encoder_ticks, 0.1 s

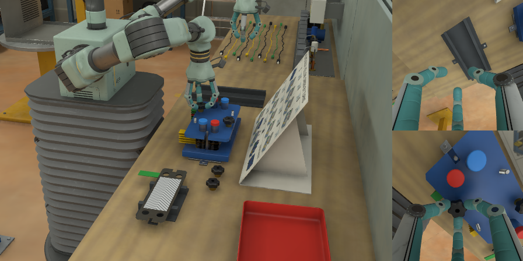R joints 122 29 -107 117 -93 90 -56, 408 -96 106, 3 3 -100, 36 -93 -2, 27, tips 0 -23 146, 19 11 146, -18 11 145. L joints 127 41 -103 86 -110 130 -92, 492 265 237, 0 0 -100, 0 -100 0, 44, tips 0 30 147, 26 -15 146, -26 -15 146. Torso joints 248. Base. Camera 684 -1395 692, -19 87 -46, 97 22 1
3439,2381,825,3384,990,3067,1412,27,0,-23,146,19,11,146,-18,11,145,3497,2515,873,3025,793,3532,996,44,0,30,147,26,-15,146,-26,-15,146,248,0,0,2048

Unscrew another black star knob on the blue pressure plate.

3443,2384,822,3388,997,3054,993,13,0,9,127,-17,-10,116,18,-10,116,3497,2516,874,3027,793,3532,997,44,0,30,147,26,-15,147,-25,-15,147,249,0,0,2048
